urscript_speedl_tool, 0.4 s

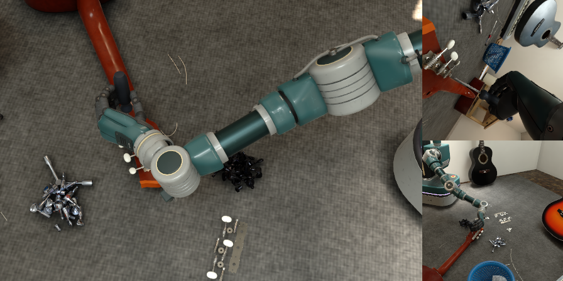R -103 856 530, -2 25 97, -100 8 -4, 19, tips 4 28 123, 21 61 125, 4 63 126, -12 63 123, -27 63 109. Camera 1004, 7 88 46, 100 -8 0

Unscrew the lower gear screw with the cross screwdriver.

speedl(in_tool([0.004, -0.005, 0.001, 0.00, 0.00, 0.00]), a=5)
rq_move(246)
set_thumb([0.000, 0.000, 0.000])
set_index([0.000, 0.000, 0.000])
set_middle([0.000, 0.000, 0.000])
set_ring([0.000, 0.000, 0.000])
set_little([0.000, 0.000, 0.000])
